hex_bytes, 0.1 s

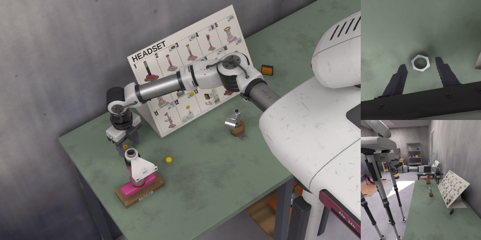R -291 1369 1110, 0 100 0, 66 0 75, 56. Base. Camera 1398, -7 75 66, 100 9 0

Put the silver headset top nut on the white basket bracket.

8008028378008008007DE800800800
